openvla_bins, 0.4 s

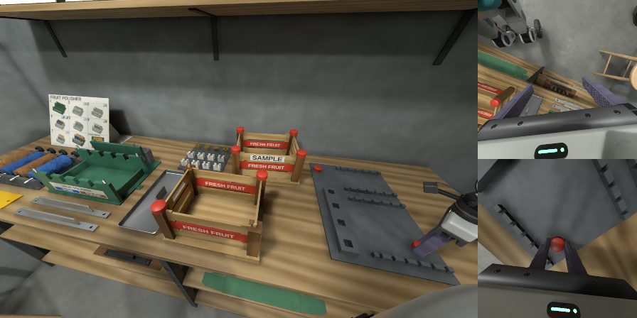R 555 267 482, 0 80 60, 84 -33 43, 37. L -463 137 200, 0 80 60, -94 20 -27, 128. Base. Camera 527, 0 -80 -60

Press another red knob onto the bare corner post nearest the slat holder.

109 103 114 128 128 128 52 128 128 128 128 128 128 255 128 128 128
